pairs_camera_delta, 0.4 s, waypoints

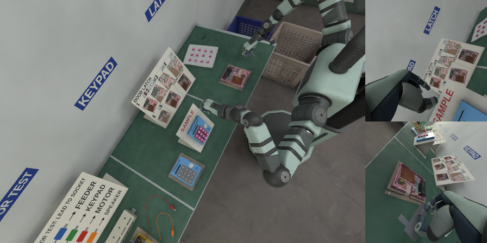R 426 -447 1195, 9 31 95, -90 44 -6, 6, tips 15 25 91, 15 50 92, 6 37 54, -8 35 49. L 107 -60 886, -34 24 91, 73 68 9, 11, tips 13 -23 104, 12 -56 105, 5 -36 62, -8 -34 55. Base. Camera 1093, -19 -36 -91

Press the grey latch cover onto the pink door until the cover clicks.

R: position x=-33 y=+32 z=-6 rotation rx=+3.5 ry=+9.1 rz=+22.3 grip=-6 thumb thumb_x=+0 thumb_y=+4 thumb_z=-1 index index_x=+0 index_y=-4 index_z=-2 middle middle_x=+0 middle_y=+0 middle_z=+1 ring ring_x=+0 ring_y=+0 ring_z=+1 | L: position x=+0 y=+0 z=+0 grip=-1 thumb thumb_x=+0 thumb_y=+0 thumb_z=+0 index index_x=+0 index_y=+0 index_z=+0 middle middle_x=+0 middle_y=+0 middle_z=+0 ring ring_x=+0 ring_y=+0 ring_z=+0 | base forward=+0 left=+0 turn_left=+0.0
